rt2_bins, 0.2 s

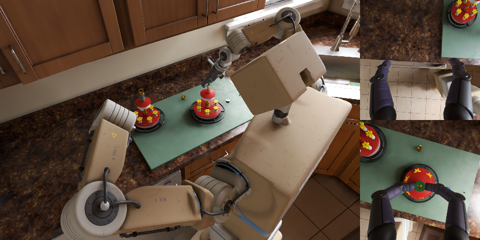R 469 -247 207, 47 -2 -88, -4 -100 1, 16, tips 0 -17 129, 0 16 131. L 408 351 294, 46 -8 -88, -17 -98 0, 126, tips 0 75 146, 0 -74 147. Base. Camera -127 521 917, 52 -49 -70, -72 -70 -4

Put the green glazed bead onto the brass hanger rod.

0 127 128 124 128 128 128 252 128 128 128 128 128 128 127 128 128 128 128 128 0 128 128 128 128 128 128 128 128 128
